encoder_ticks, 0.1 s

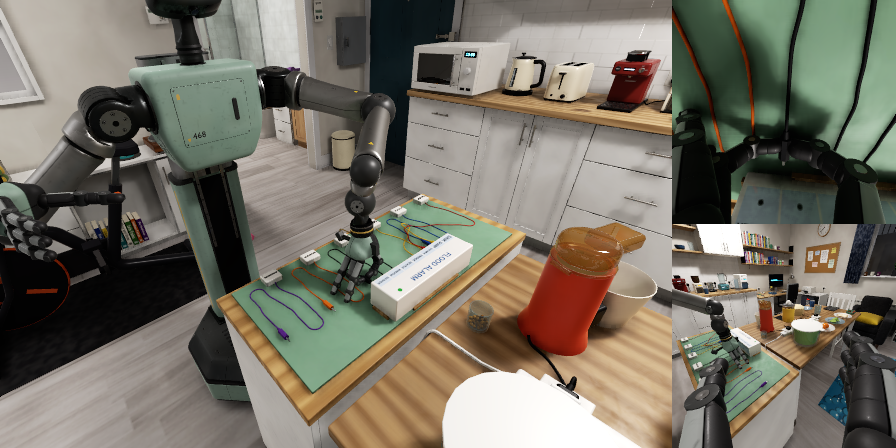R joints -13 47 56 124 -70 24 153, 467 -365 380, 71 69 -15, 71 -70 8, 126, tips 0 -75 145, 23 74 147, 0 74 147, -23 74 147. L joints 80 31 -99 88 -69 -13 56, 578 147 12, 14 -5 -99, -1 100 -5, 5, tips 0 13 127, 23 -94 137, 0 -10 130, -23 -87 141. Torso joints 685. Base. Camera 1065 -334 624, -67 53 -53, 64 77 -4
1905,2587,2683,3462,1247,2324,3790,126,0,-75,145,23,74,147,0,74,147,-23,74,147,2963,2403,923,3051,1267,1902,2683,5,0,13,127,23,-94,137,0,-10,130,-23,-87,141,685,0,0,2048

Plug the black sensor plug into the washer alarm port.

1905,2587,2684,3463,1247,2324,3791,126,0,-75,145,23,74,147,0,74,147,-23,74,147,2966,2439,947,3077,1281,1932,2667,0,0,-5,115,23,-89,140,0,19,106,-23,-84,143,685,0,0,2048
